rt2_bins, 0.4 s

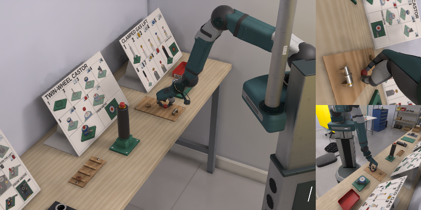R 510 399 21, 37 -14 -92, 34 94 0, 8, tips 15 29 124, 16 61 125, 7 43 72. Base. Camera -1291 923 1374, 78 -21 -59, -27 -96 -1

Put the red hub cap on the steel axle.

0 140 118 163 128 128 123 255 127 125 129 127 131 129 128 128 125 128 128 128
